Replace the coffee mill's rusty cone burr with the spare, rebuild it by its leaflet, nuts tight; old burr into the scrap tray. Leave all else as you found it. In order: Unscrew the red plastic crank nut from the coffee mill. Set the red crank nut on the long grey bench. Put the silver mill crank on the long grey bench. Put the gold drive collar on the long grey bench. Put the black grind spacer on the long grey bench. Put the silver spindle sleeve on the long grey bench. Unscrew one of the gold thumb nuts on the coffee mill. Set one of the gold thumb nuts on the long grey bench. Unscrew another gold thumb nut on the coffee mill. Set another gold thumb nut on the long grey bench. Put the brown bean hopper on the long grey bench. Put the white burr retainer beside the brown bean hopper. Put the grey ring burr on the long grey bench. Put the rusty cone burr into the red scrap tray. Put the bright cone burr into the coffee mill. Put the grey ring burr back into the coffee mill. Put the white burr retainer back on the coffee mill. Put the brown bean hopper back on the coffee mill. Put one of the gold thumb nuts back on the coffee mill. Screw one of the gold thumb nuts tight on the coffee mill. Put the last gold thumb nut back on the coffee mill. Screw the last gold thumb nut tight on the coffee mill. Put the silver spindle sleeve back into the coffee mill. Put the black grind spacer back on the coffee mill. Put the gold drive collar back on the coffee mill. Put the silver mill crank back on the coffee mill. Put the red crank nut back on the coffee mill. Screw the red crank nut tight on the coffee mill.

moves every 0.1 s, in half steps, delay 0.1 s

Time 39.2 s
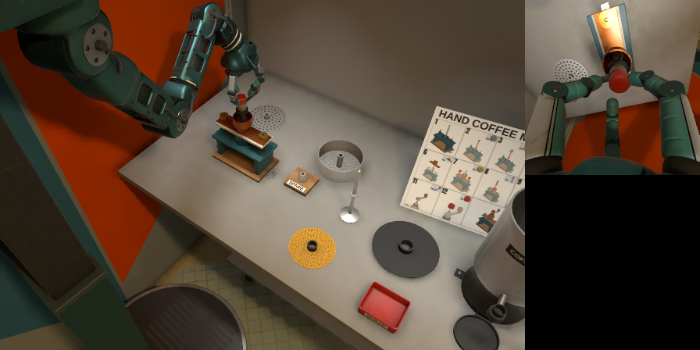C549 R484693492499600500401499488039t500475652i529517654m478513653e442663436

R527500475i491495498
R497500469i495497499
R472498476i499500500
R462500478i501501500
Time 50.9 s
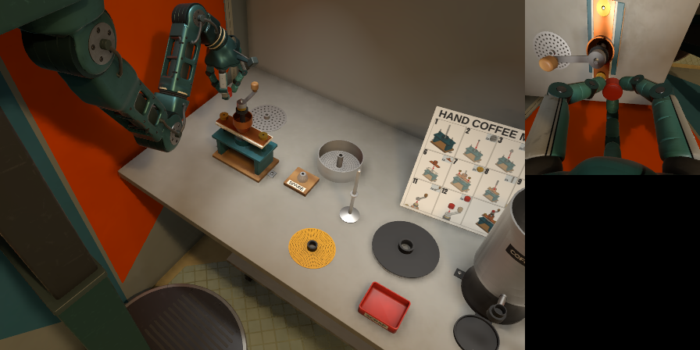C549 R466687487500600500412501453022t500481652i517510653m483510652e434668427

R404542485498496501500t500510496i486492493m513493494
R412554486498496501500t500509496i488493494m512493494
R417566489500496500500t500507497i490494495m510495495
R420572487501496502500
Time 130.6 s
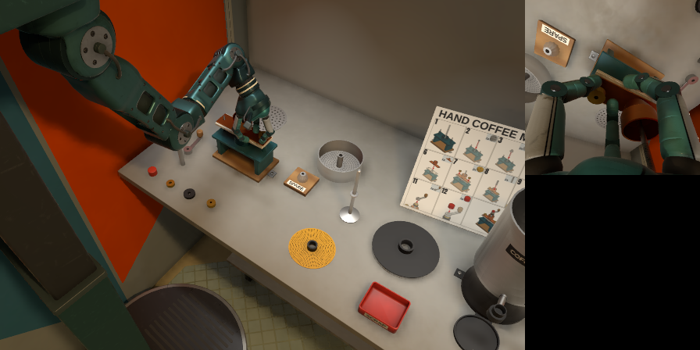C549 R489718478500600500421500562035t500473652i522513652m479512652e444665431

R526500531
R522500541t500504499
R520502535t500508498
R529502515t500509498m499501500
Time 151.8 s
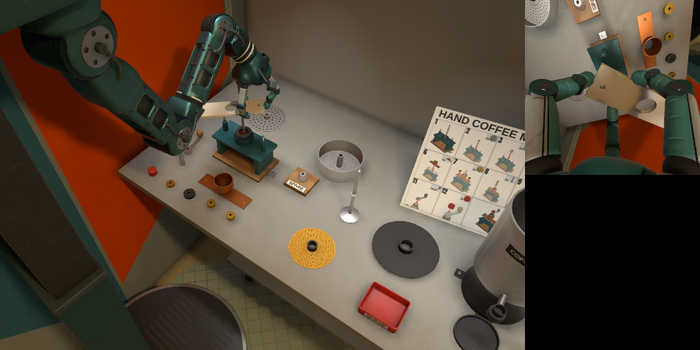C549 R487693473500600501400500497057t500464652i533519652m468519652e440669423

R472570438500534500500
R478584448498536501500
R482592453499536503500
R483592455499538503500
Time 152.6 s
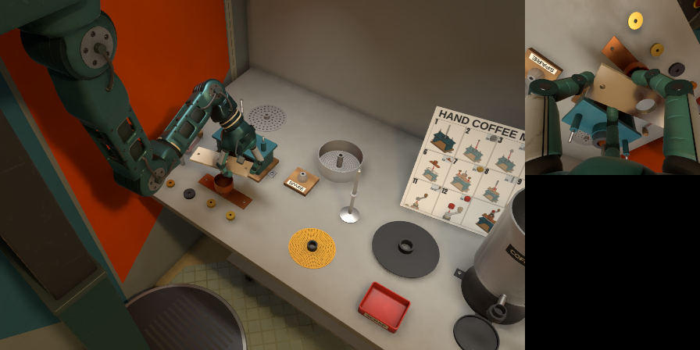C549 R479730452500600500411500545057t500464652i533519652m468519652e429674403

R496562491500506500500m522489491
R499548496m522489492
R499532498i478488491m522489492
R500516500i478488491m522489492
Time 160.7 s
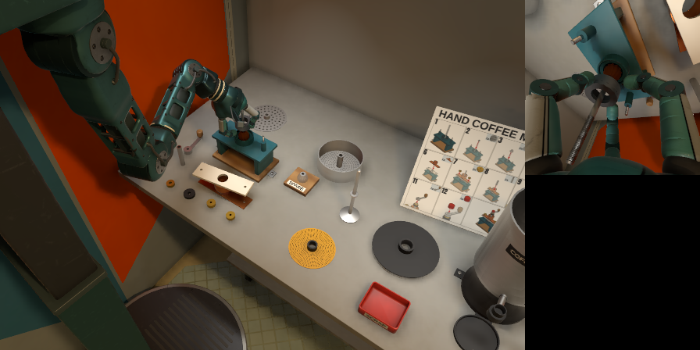C549 R478713486519595524402515516048t500464652i523513650m470517652e430673414

R500440500
R500440500
R500438500
R500438500
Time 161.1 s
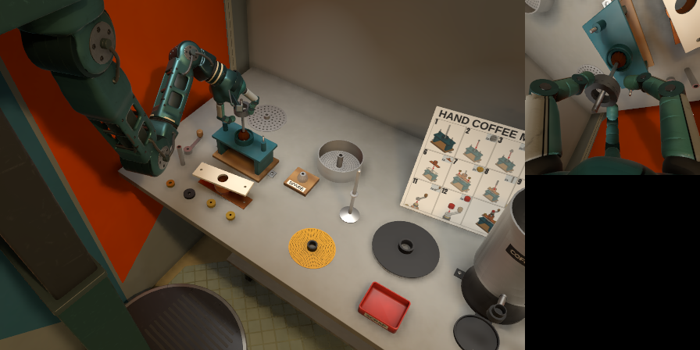C549 R478700486519595524402515516048t500464652i523513650m470517652e431672417

R500442496
R503450473498506501500
R505462445498512501500
R508486420499516503500
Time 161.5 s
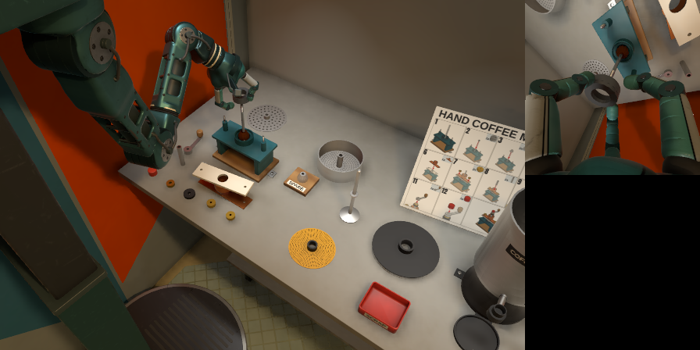C549 R478688482519595523403515519048t500464652i523513650m470517652e432671419

R509512405499520503500
R508530403499522503500
R508542407497522503500
R508554414497522503500
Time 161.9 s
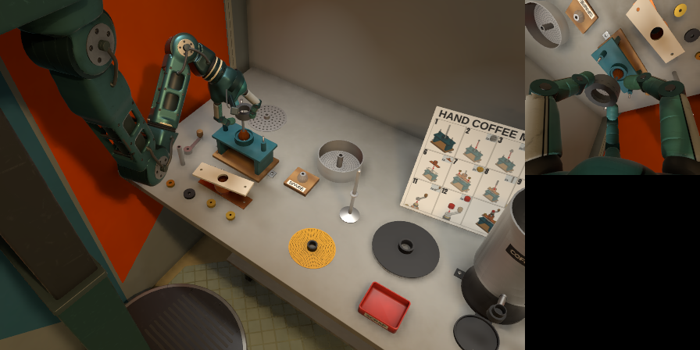C549 R480691462520596519406513533048t500464652i523513650m470517652e429674404

R508562420496520501500
R507568423496520501500
R508570424499520503500
R508568424499520503500
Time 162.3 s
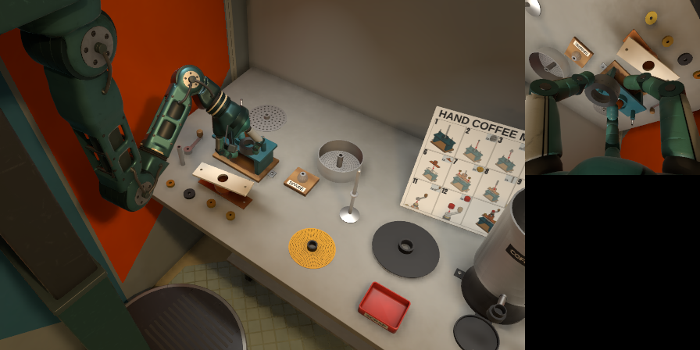C549 R482706444520597514412512547048t500464652i523513650m470517652e421674391

R506568425496522501500
R506570425496522501500
R507570427498520501500
R506572430498520501500
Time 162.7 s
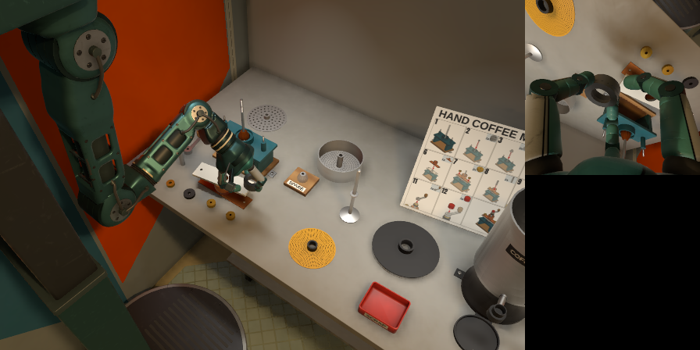C549 R484721428520597510421510560048t500464652i523513650m470517652e413673384

R506578436498520501500
R505582451498514501500
R504584466498508501500
R503574480
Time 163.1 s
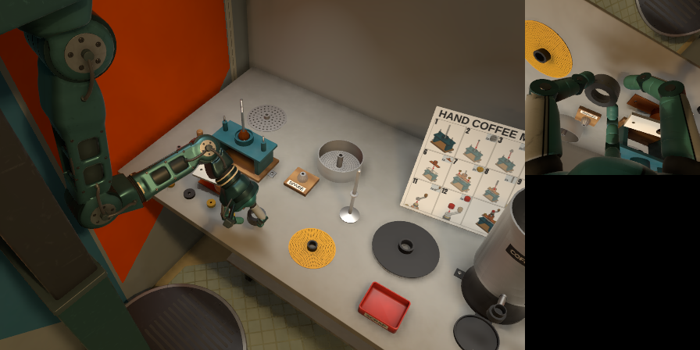C549 R485739415520598507428510569048t500464652i523513650m470517652e410673385

R501560491
R501546497
R500532500
R500516500
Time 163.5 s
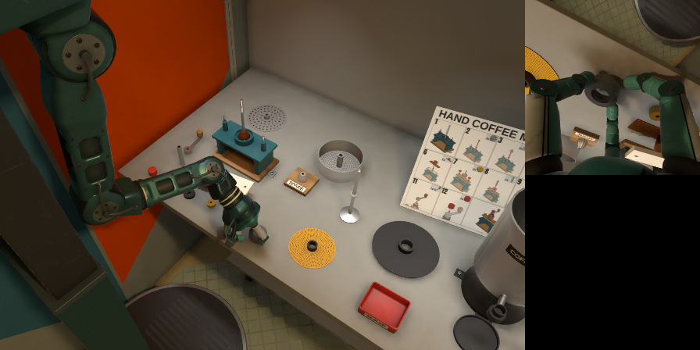C549 R486752413520598506429510570048t500464652i523513650m470517652e412673387

hold
hold
hold
hold
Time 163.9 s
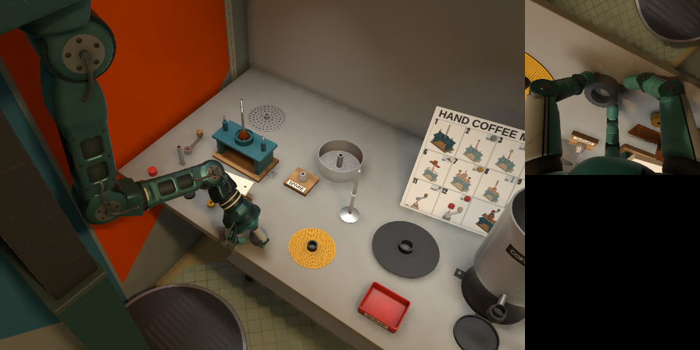C549 R486753413520598506429510570048t500464652i523513650m470517652e412673387

hold
R497498499
hold
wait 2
Rt500489501i502501501m493504501
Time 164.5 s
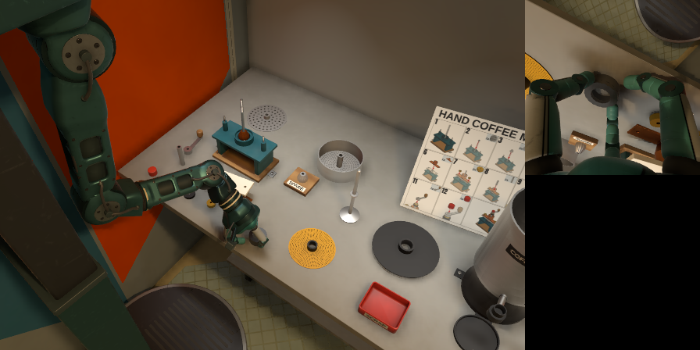C549 R486753413520598506429510570048t500464652i523513650m470517652e412673387

Rt500488501
Rt500488501m492505501
R500502500t500490500i500500501m493504501
Rt500496499m494504500
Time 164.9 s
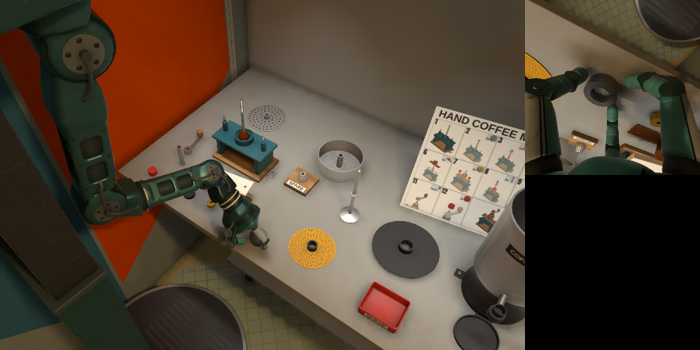C549 R486753413520598506429510570063t500452653i524514651m463521653e412673387

R500500500t500500499i500500501m494503499
Ri499499501
Rt500501500i498499501
Ri498499501
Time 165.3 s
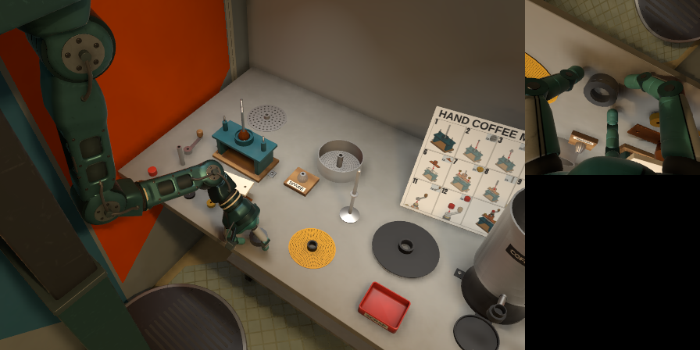C549 R486753413520598506429510570067t500450652i522513652m457525652e412673387

Ri500500501
Ri502501501
Ri504502501
R501496502t500503500i499499500m502499500
R500464504502488499500t500508500m507496500
R499430513502476499500t500512500i498499500m510494500
R494420536501468497500t500512500m510494500
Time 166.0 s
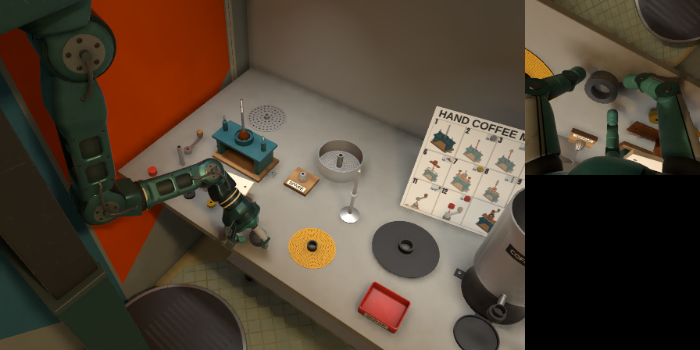C549 R486747414520598508425510565060t500455652i521512652m461523652e408672385

R489428562503464497500t500512500m510494500
R487448584504464499500t500512500m510494500
R485464597504466500500t500511500m510494500
R482470601504468500500t500505500m508495500
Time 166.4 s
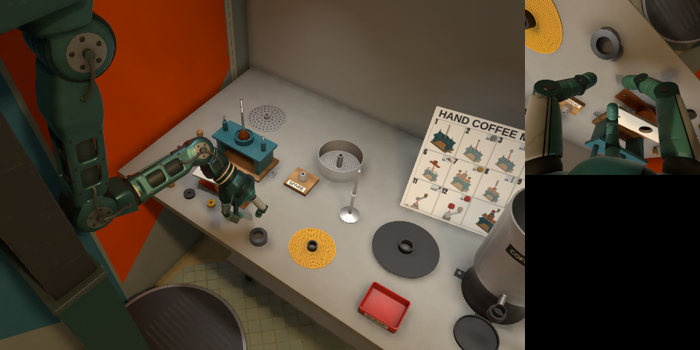C549 R483733429519597515411510544039t500471652i521512652m473516652e412673382

R478470600504466499500t500504500m504498500
R471468599504466499500t500502499i497498499m502499499
R466466598504468499500t500511496i487492494m511493495
R463466595504468500500t500503499i497498499m504498499
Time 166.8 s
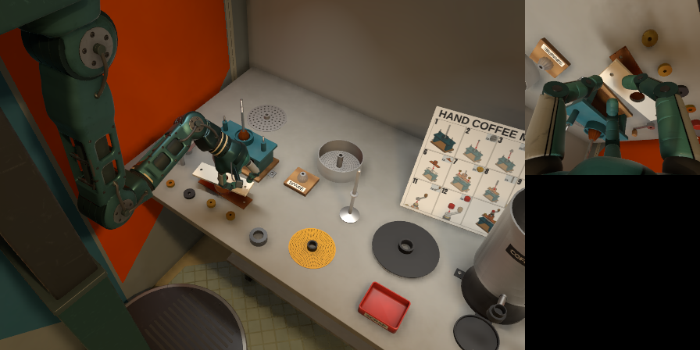C549 R477726451515597521403511520029t500477652i519511652m479512652e419674386

R464468592504468500500t500508497i490494495m511493495
R481476592504474500500t500495502i507504503m495503503
R502486591504480500500
R525496583
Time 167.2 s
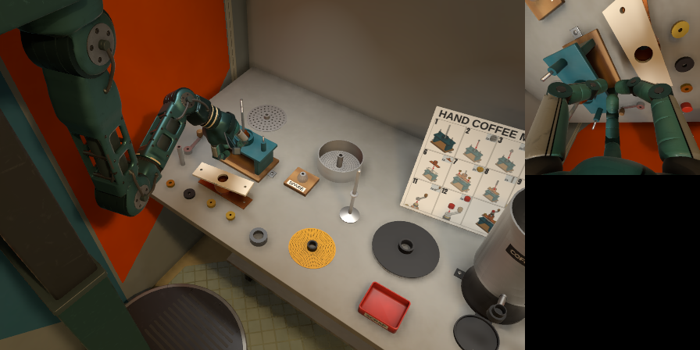C549 R471720471511596526401511500019t500481651i514508650m485509650e425675397

R538506567500496500500
R532520546t500499501
R517530523
R507520508
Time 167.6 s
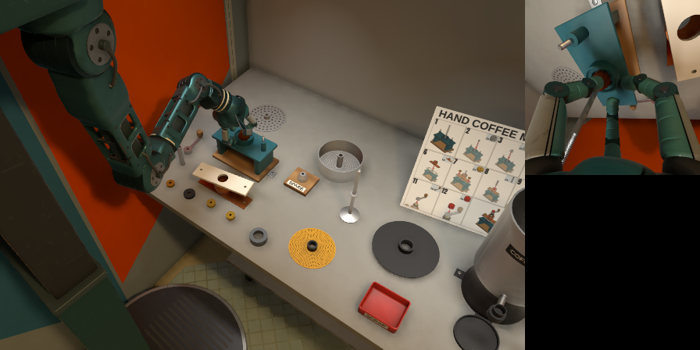C549 R477723484510596526401511496029t500477652i519511652m480512652e429674408

hold
hold
hold
hold
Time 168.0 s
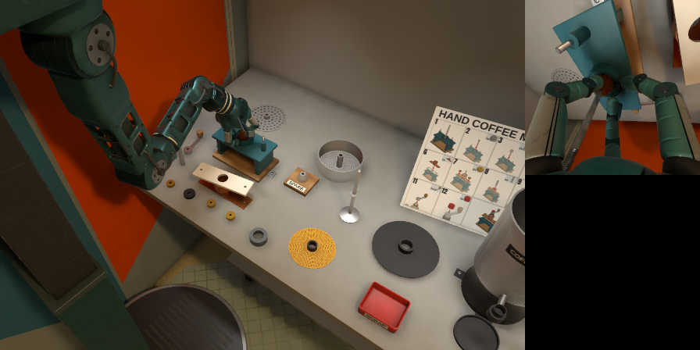C549 R478725485510596527401511496029t500477653i520511652m480512652e429674408

hold
R502508499500498500500
R502516499500496500500
R502520499500496500500
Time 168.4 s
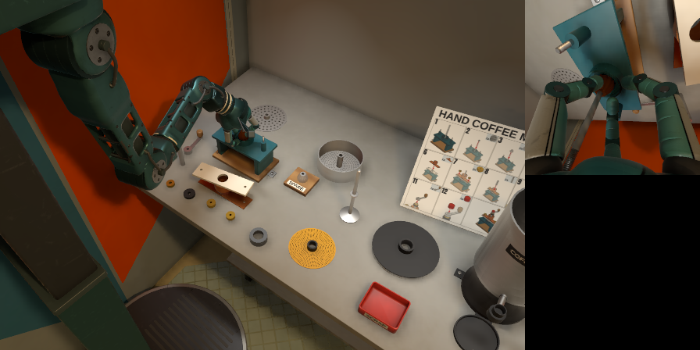C549 R478726485510596527401511495029t500477653i520511652m480512652e429674408

R502516499502496499500
R502510499
hold
R499508498t500498500
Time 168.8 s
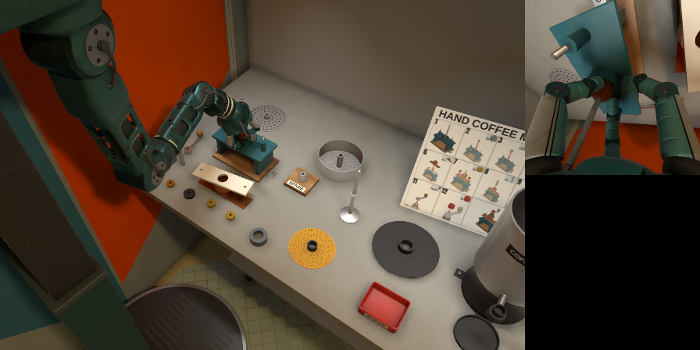C549 R478728485510595528401512493029t500478652i520511652m480512652e429674407

hold
Rt500499501i499499501
R499508498t500498501i497498501
Ri496498500
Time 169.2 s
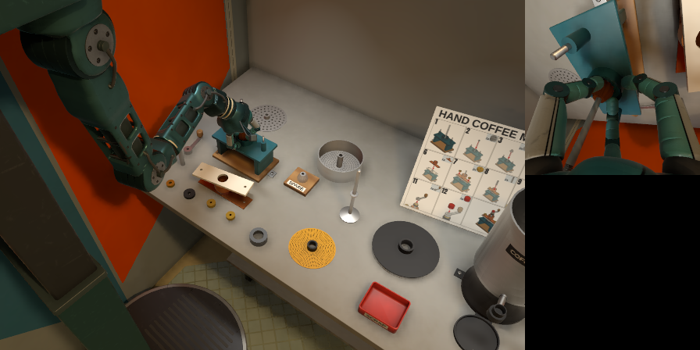C549 R478728485510595529401512493028t500478652i519511653m480511652e429674407

Ri495497500
Ri495497500
Ri498499500
Rt500508497i488493493m511493495
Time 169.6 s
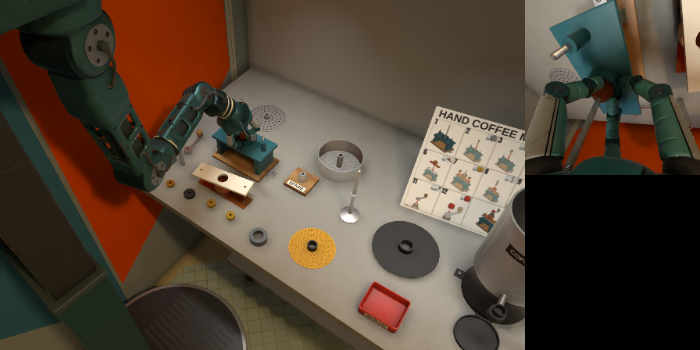C549 R478728485510595529401512493025t500478652i515509653m480511652e429674407

Rt500518492i477486484m523487487
Rt500525486i469482475m532482478
hold
Ri472484478
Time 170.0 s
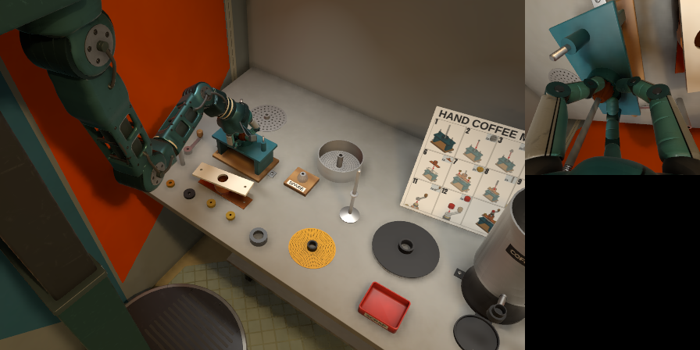C549 R478728485510595528401512493022t500479651i512507651m480511652e429674407

hold
Rt500524487
Ri489493492
Rt500517492i507504499m521488488
hold
Ri507504499
Ri508504499
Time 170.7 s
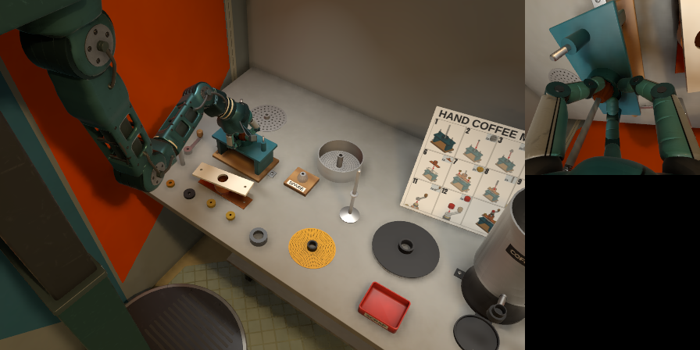C549 R478728485510595528401512493026t500479651i517510650m480511652e429674407

Ri510506500
Ri511507501
hold
hold
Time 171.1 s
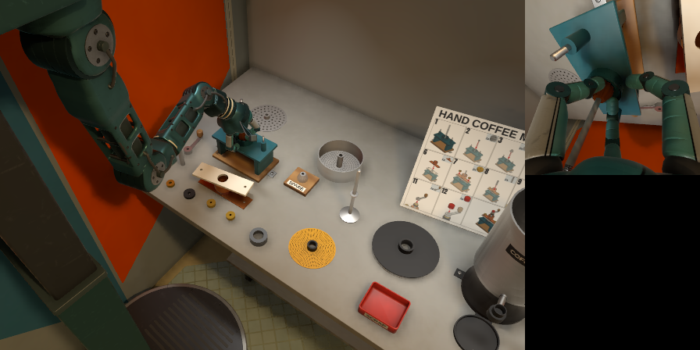C549 R478728485510595528401512493034t500479651i528516650m480511652e429674407

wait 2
R500506500
R500504500
R500502500
R500500500498500501500
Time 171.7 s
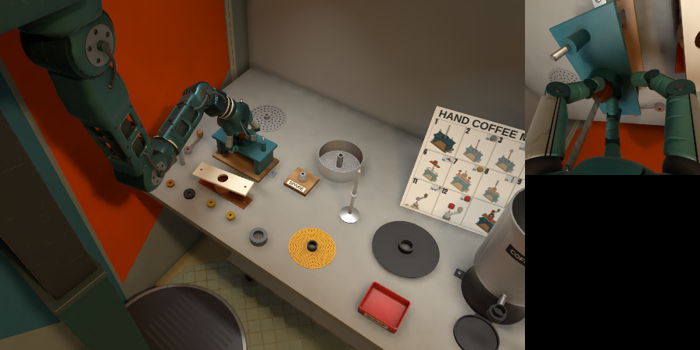C549 R478728485509596528401512493036t500479651i531518650m480511652e429674407

R500496500
R500494500
R500488500
R498482501
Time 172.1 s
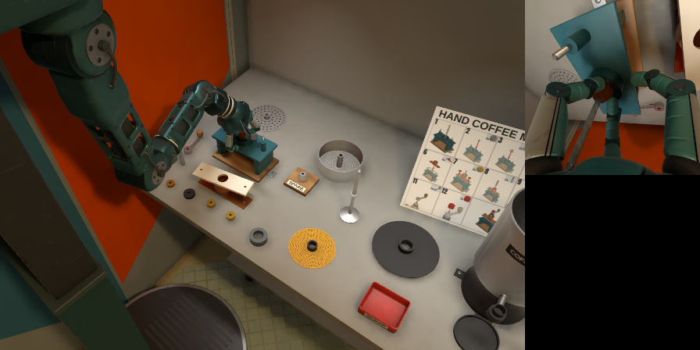C549 R478727485509596527401511493036t500480651i531518650m480512652e429674407

R498476501
R500470500
R500466500
R500466500
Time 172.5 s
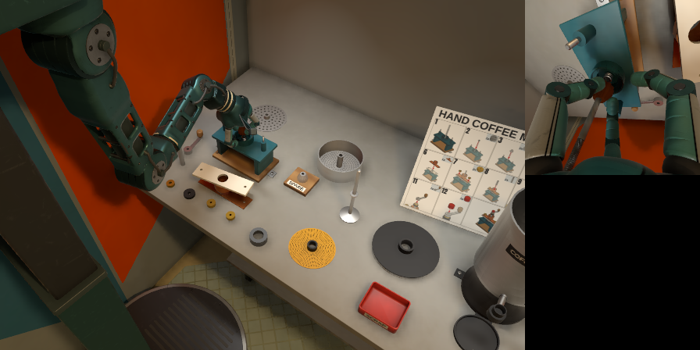C549 R478721485509596527401511493036t500480651i531518650m480512652e430674408

R500466500
R500466500
R500466500
R499466498
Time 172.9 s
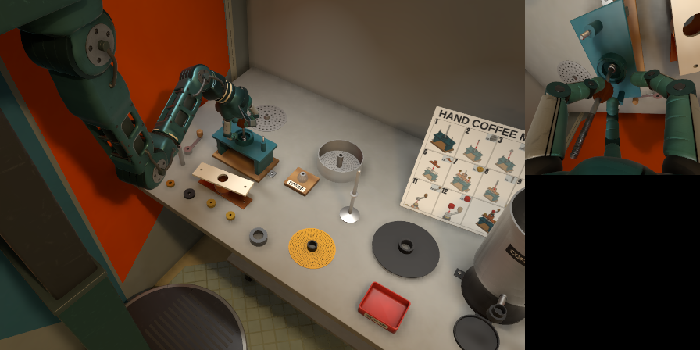C549 R478713485509596527401511493036t500480651i531518650m480512652e430674409

R499466498
R500468500
R500468500
R500466500
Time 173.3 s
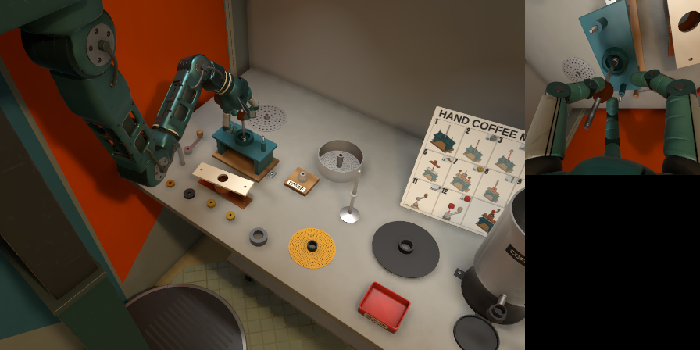C549 R478706485509596527401511493036t500480651i531518650m480512652e431673410

R500466500
R500466500
R500468500
R500470500
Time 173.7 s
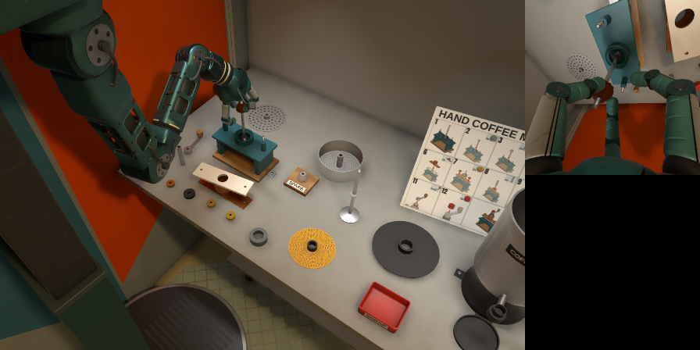C549 R478699485509596527401511493036t500480651i531518650m480512652e432673413

R500480500
hold
hold
hold
R500486500
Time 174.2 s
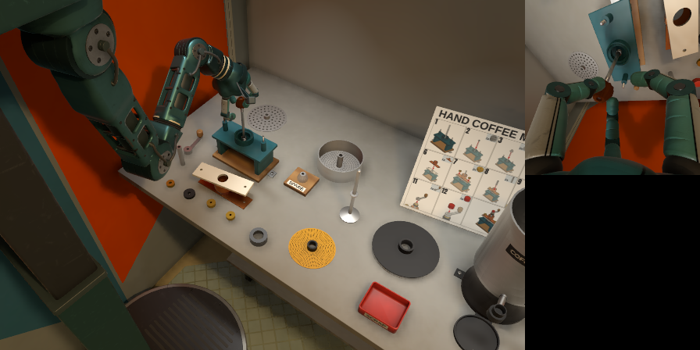C549 R478696485509596527401511493036t500480651i531518650m480512652e432673414

R500472500
R499466498
R502468495
R514470480500506500500
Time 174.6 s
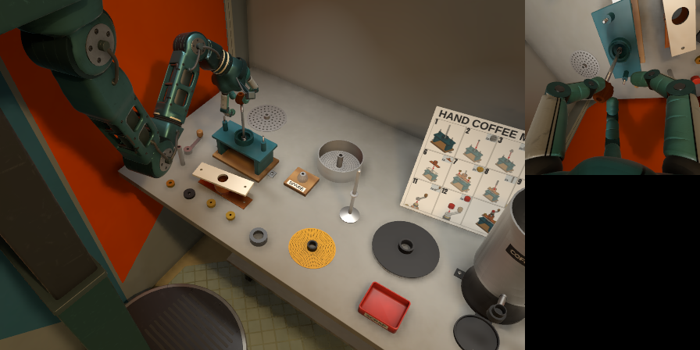C549 R478691485509596527401512493036t500480651i531518650m480512652e433672416

R526472460499514503500
R540484436499520503500
R550498422500524500500
R552508416498526501500
